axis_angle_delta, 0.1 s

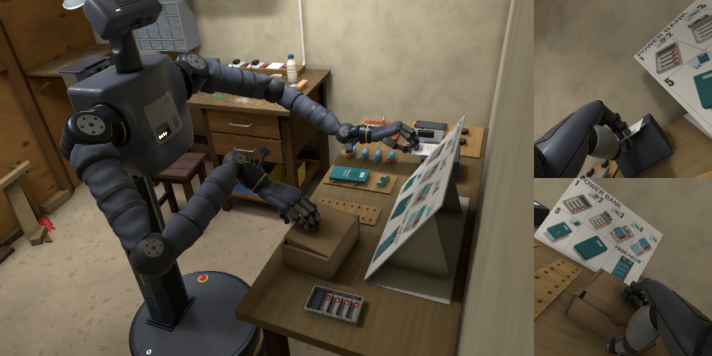R 521 -46 85, 28 7 -96, 95 -13 27, 79, tips 15 1 124, 21 93 125, 4 97 125, -12 95 121, -27 93 108. L 738 405 80, 82 3 -58, -58 -3 -82, 4, tips 15 -36 125, 21 -54 126, 4 -55 126, -13 -53 122, -27 -54 110. Base. Camera 877 -850 780, -40 74 -53, 91 41 -12

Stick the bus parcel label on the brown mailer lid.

right position: -0.2 0.0 -1.0; gripper: 7.6; thumb: 0.0 0.0 0.0; index: 0.0 -0.1 0.0; middle: 0.0 -0.7 0.0; ring: -0.1 -0.1 0.0; little: 0.0 0.1 0.0
left position: 0.2 0.1 -0.2; rotation: -0.16 0.98 0.13 0.1; gripper: 0.0; thumb: 0.0 -0.4 -0.1; index: 0.0 0.4 -0.1; middle: 0.0 0.2 -0.1; ring: 0.0 0.5 0.0; little: 0.0 0.5 0.0
base: 0.0 0.0 0.0
